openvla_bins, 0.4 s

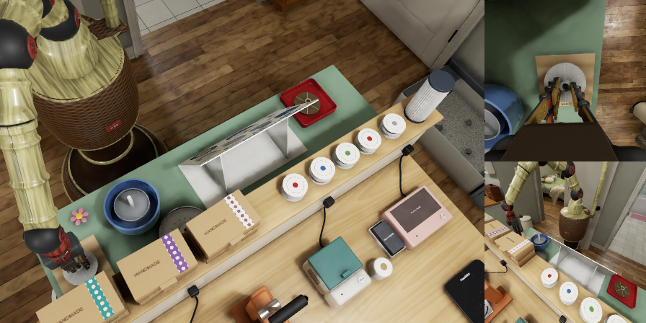R -472 295 1213, -7 45 89, -82 48 -31, 22. Base. Camera 2114, 8 -44 -89

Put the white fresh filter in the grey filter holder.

136 91 70 128 128 128 0 128 128 128
